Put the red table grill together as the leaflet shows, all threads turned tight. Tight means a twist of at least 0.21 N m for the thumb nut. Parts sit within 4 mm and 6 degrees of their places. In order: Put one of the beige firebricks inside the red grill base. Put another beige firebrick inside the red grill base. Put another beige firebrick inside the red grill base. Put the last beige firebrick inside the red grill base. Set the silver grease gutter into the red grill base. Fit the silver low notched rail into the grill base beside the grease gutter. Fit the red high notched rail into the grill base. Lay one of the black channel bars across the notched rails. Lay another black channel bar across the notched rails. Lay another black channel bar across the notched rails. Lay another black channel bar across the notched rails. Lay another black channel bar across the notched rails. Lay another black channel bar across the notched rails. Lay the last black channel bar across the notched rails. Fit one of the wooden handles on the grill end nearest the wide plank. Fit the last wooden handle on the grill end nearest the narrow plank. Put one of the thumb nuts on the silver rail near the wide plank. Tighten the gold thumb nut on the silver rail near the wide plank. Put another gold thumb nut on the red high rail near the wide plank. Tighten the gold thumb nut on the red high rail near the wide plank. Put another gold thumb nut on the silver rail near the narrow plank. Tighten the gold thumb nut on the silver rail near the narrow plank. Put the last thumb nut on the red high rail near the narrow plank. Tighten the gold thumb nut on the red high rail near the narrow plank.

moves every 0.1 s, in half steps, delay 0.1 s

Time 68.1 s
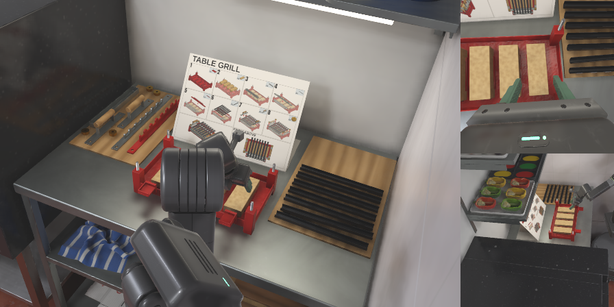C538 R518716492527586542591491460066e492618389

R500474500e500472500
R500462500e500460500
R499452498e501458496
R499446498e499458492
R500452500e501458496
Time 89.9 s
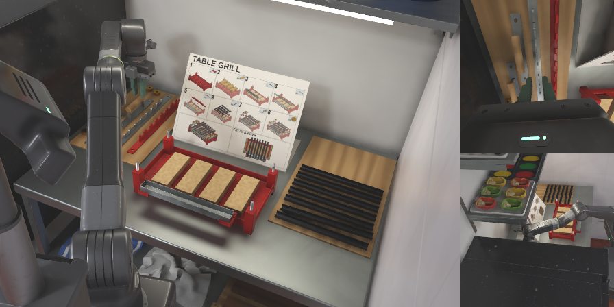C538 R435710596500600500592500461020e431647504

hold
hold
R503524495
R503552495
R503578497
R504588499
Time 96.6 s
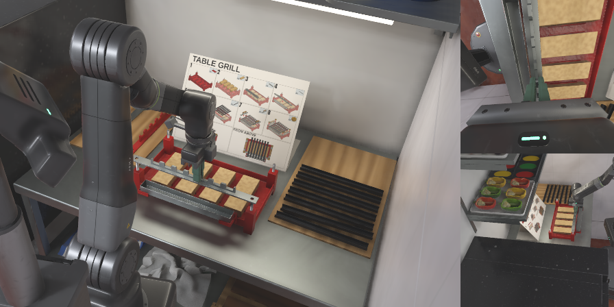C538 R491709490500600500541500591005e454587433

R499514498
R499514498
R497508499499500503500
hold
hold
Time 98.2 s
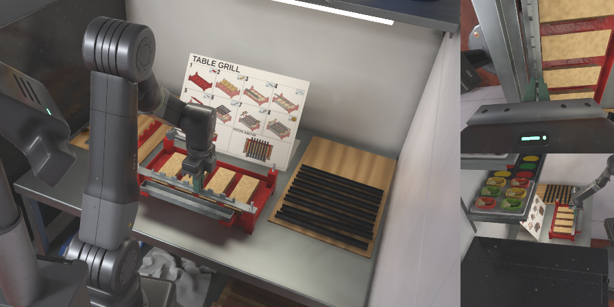C538 R491718490500600500541500591007e457589440

hold
hold
hold
R500468500
R499440504501506497500
R488430521501518497500
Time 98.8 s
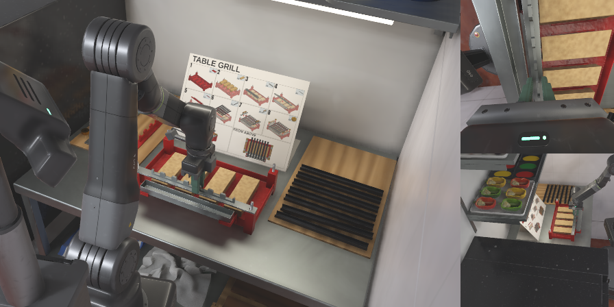C538 R491712490500600500543500590018e455588436

R476436544504530499500
R468452563504536501500
R462468576504538501500
R459482581504538499500
R459488581504536499503
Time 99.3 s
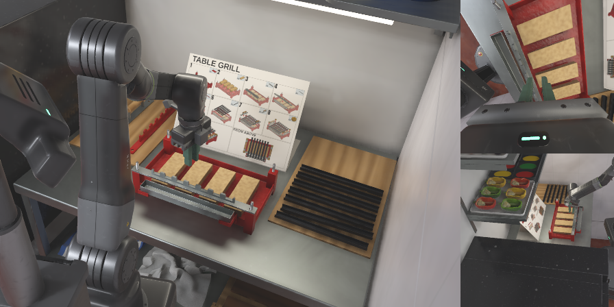C538 R483701505501600503567497575018e451588437

R459492581504536501500
R459494581507538502500
R459498581506538500500
R459498581506536500500
R457500581507536502500
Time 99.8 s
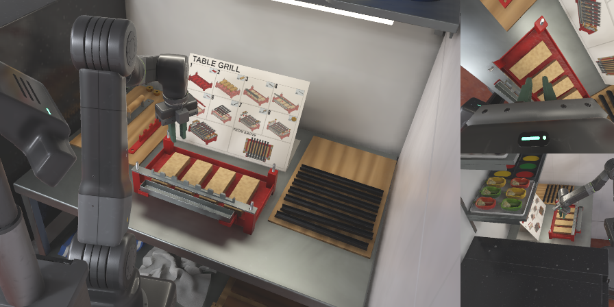C538 R472700527503600506588494547021e448592450

R459500581507536502500
R459500581505538503500
R459498581505538503500
R461500580507536502500
R461502580507536502500
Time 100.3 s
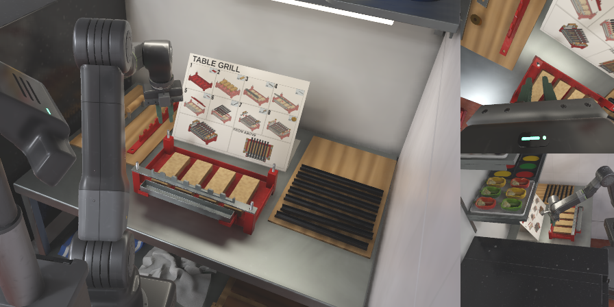C538 R460700552505599510599494511021e443600464

R459502581508536504500
R459504581508536504500
R461508580508536504500
R463514580508536504500
R467520572508534504500
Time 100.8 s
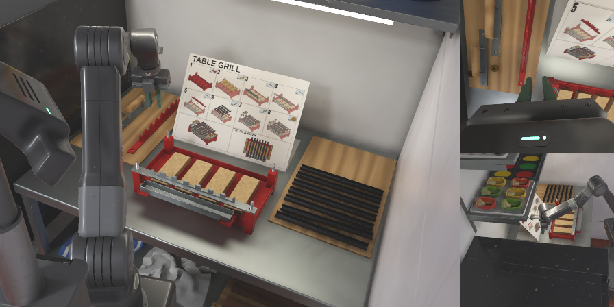C538 R449702574506599514597497476021e438612480

R474526561507530502500
R485526539505522503500
R495524516503512503500
R501516504
R502510499
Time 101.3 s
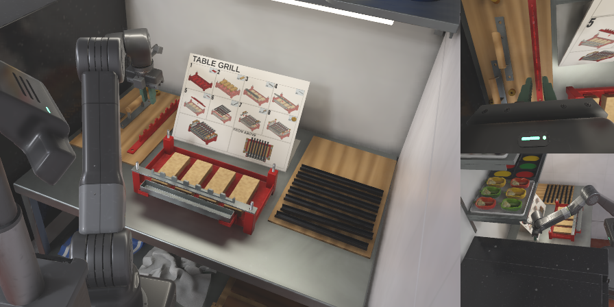C538 R445709584507599516592500460021e435621487

R502504499
R501502497
hold
hold
hold
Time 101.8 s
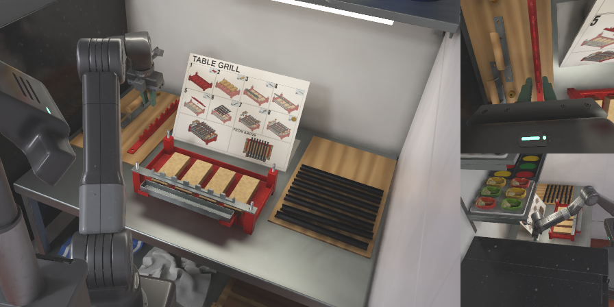C538 R445710584507598516592500460021e435621487

hold
hold
R501498497
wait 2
R503524501
R504552507
R506578513499500498500
R506586513
R506580511
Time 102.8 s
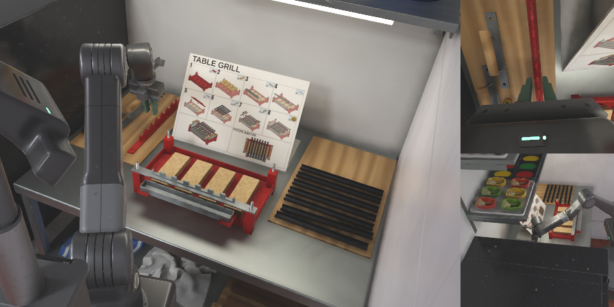C538 R446725587507598516592499460021e435628493

R507564508
R506542504
R503524501
R502512499
R502506499
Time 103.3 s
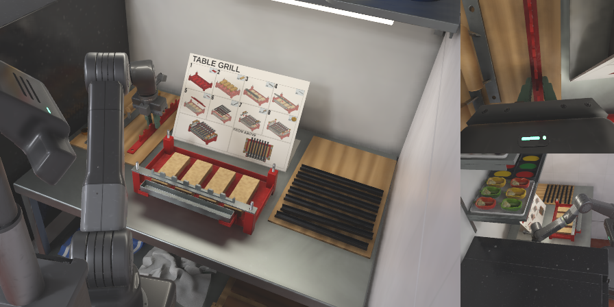C538 R447736588507598516592499460021e435635498

R502502499
hold
R499498498500500500479
hold
R501500497
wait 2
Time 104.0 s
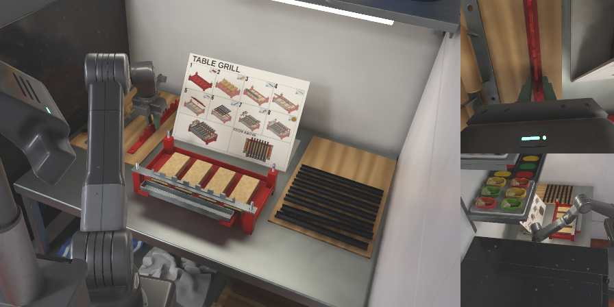C538 R447737588507598516592499460015e435635498

hold
hold
hold
R501468497500498500500
R501438497500494500500
R503410497500482500500
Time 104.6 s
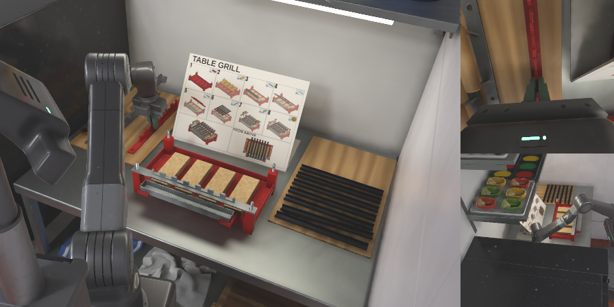C538 R447734588507599515592499461005e436633496

R508400491500472500500
R518400484497466499500
R526408477497464499500
R536420467500464500500
R547428457500464500500
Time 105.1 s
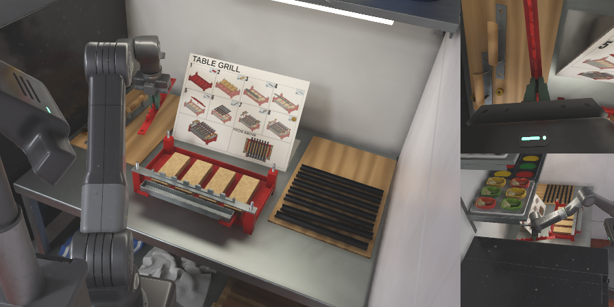C538 R451710584502599513599499490005e440621488

R555440448500464500500
R562454444500464500500
R565468441500464500500
R568476438500464500500
R568484438500466500500
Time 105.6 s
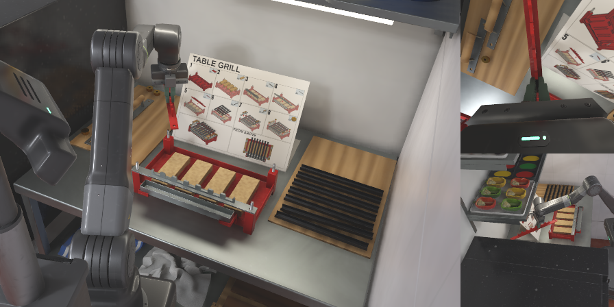C538 R469698568497599512596500528005e449609476

R568490438500466500500
R568494438501464502500
R567496436501464502500
R567498436501464502500
R568498438503464501500
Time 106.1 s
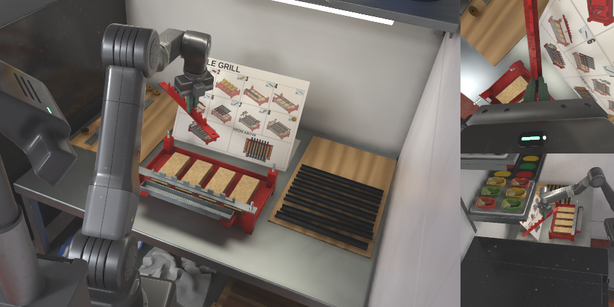C538 R487698552492599510581501559005e458603467

R568500438503464501500
R568500438503466501500
R566504438503466503500
R566510438503464503500
R559518443503466503500
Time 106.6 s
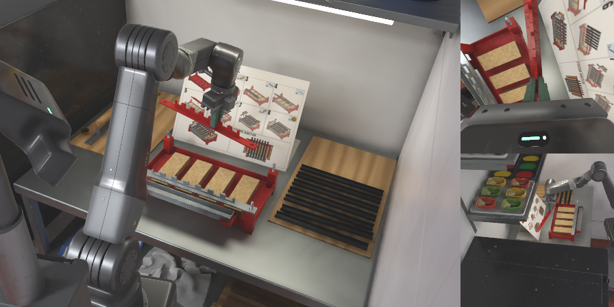C538 R504699537487599508559501581005e468601461

R550524452503470503500
R530526469503480501500
R510522486502490499500
R499514496
R497506499
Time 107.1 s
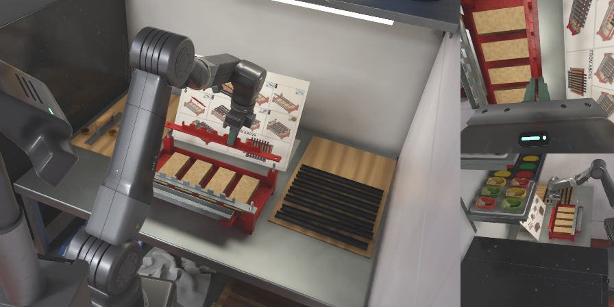C538 R514707529485599507541500591005e472602461

R499502498501500502500
hold
hold
hold
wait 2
R497494499503500503500
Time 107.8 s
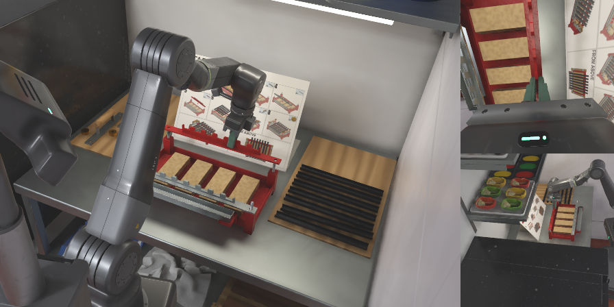C538 R514708529485599507541500591005e473603461

R496494499
R496496499501500502500
R496496499
hold
hold
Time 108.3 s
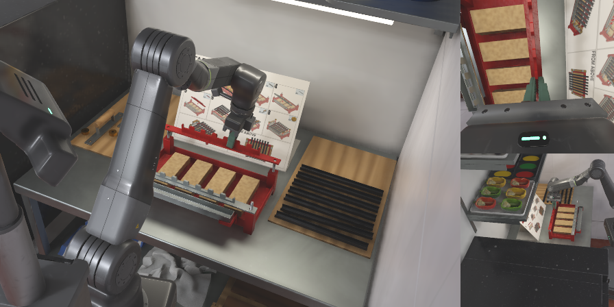C538 R513708529484598507541500591005e473603462

R497502497499500498500
R499508498499500496500
R499514498
R499514498500500500500
hold
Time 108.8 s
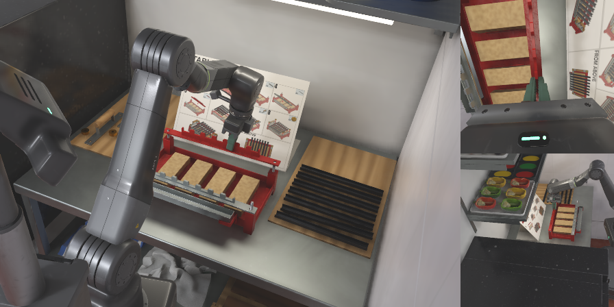C538 R513712529486599506541500591005e473604463

hold
R497494497
hold
R497498499
R499508498
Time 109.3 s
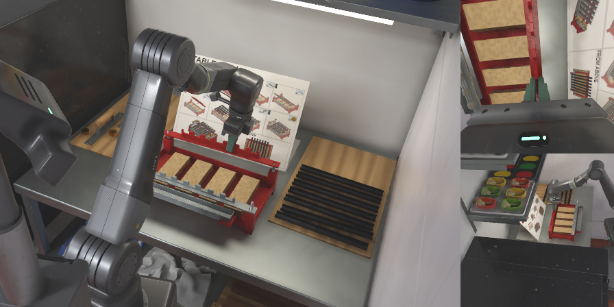C538 R513712529487599506541500591005e473604463

R499518498
R499522498
R499518498
R497510499
R499502496499500498500
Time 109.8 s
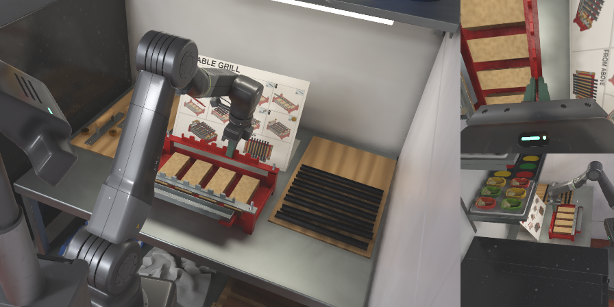C538 R513718529485599507541500591005e474606465

hold
hold
R497498499499500496513
hold
hold
hold
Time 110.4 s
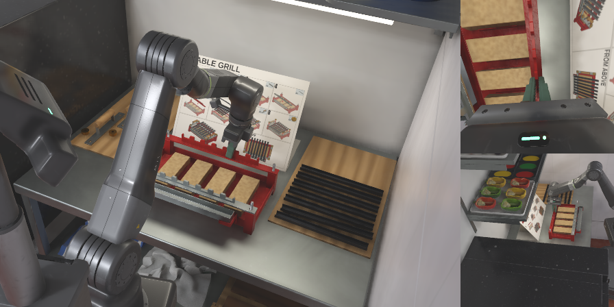C538 R513718529486599506541500591018e474606465

R499500498
hold
hold
hold
R503468495
R511438490500500500504
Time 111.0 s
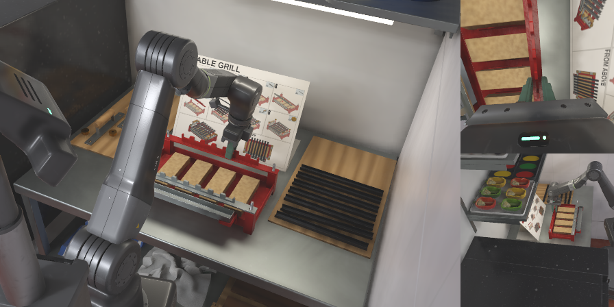C538 R514716529487599506541500591018e474605465

R532428470499500498500
R555438450499500496508
R573458434498500494500
R581478425496502495508
R583494424496502495500
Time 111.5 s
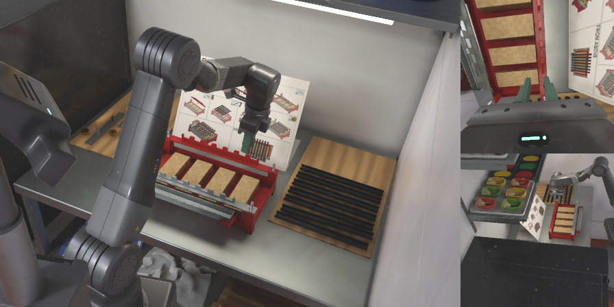C538 R532702513490599505542500591029e477600454

R584500422498500494500
R583504420498500494500
R581506421496500495500
R582510423496500495500
R582510423498500494500
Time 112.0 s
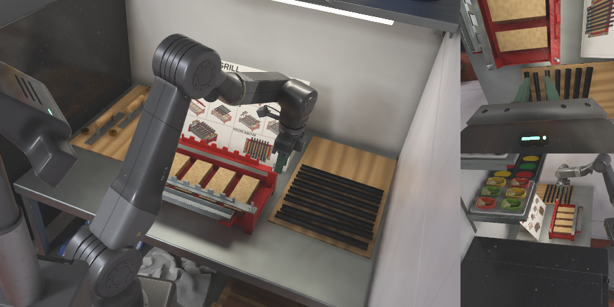C538 R552704495494600502542500591029e487601448

R582512423498500492500
R581512425
R577514428496502495500
R569516433496502495500
R546518453
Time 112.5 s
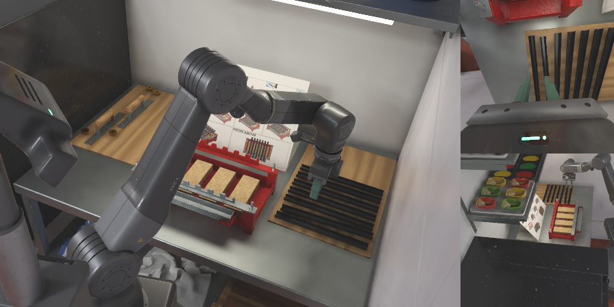C538 R574708475499600500543500590029e499606443

R522518476499500496500
R506514494
R499510498
R497506499
R497502499
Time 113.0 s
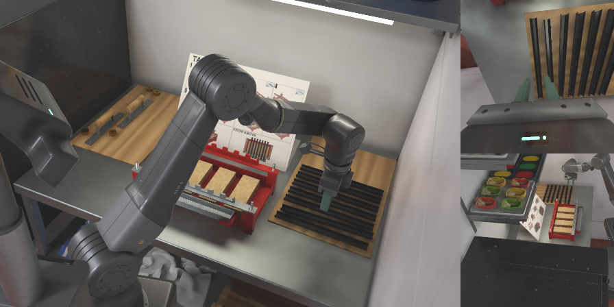C538 R577712472500600500543500590029e502607443

hold
hold
hold
R497524499
R499552498
R499576498
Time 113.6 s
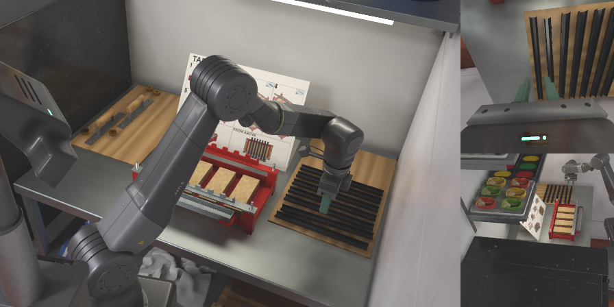C538 R577718472500600500543500590029e504609444

R500584500502500499500
R498578501
R497562499
R497540499
R497524499
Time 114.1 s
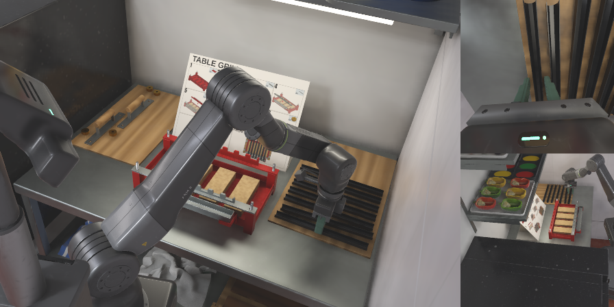C538 R578736472500600500543500590029e511617449

R497512499
R497506499
hold
hold
R497498499500500500471
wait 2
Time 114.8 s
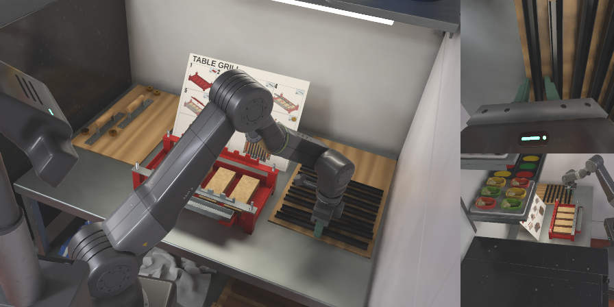C538 R577739472500600500543500590029e512618449

hold
hold
hold
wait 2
R499468498500502500500
R496436499500506500500
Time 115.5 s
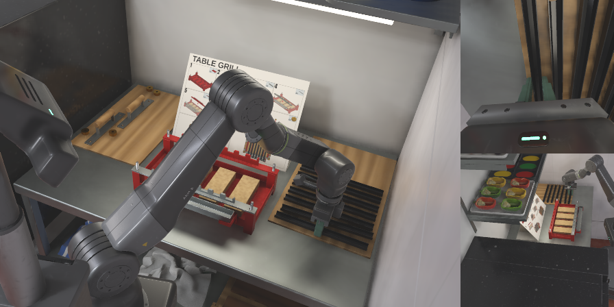C538 R577737472500600500543500590019e511617449

R487408504502518499500
R472398511502530499500
R451404523502536499500
R430420531500536500500
R416438538500536500500
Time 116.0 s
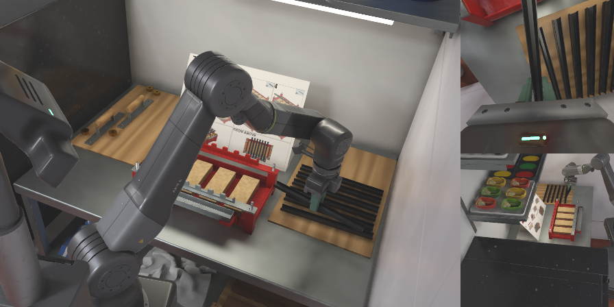C538 R568713477501600501565499576019e496604444

R407452543503536501500
R401466545503536501500
R399476546501538502500
R399484546501538502500
R397488546503536501500
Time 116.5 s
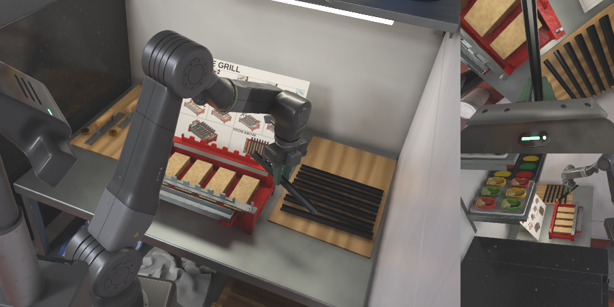C538 R542704489501600502587498549019e478595443

R397490546503536501500
R397492546503536501500
R398492548503538501500
R398490548503538501500
R397490546503536501500
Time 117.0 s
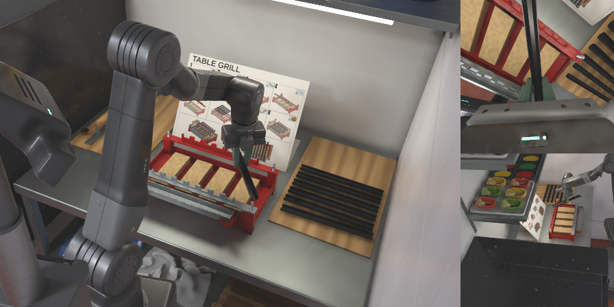C538 R514702502502600503599498516019e464591442

R397490546503536501500
R397492546503538501500
R398494548503538501500
R398498548503536501500
R400504548503536503500
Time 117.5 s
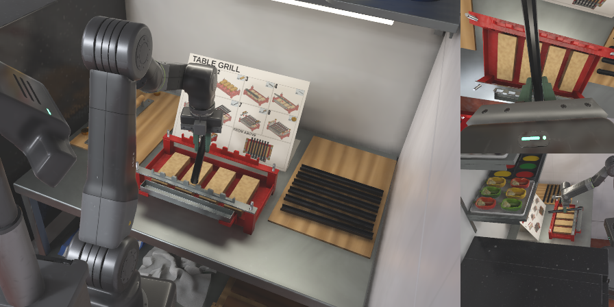C538 R487701515503600504598498482019e453590444

R407514543503534503500
R420522539503532501500
R449526525501522502500
R478526509501512502500
R496520501
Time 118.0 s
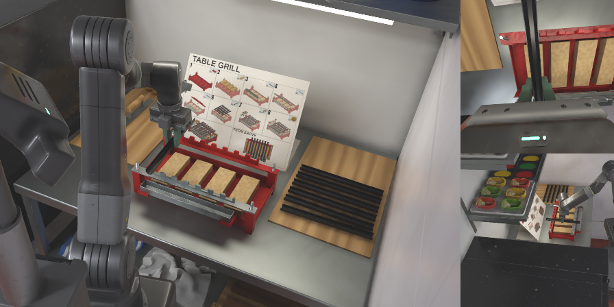C538 R470707524502600505591500459019e447593450

R499510498
R501504497
hold
R501500497
hold
hold
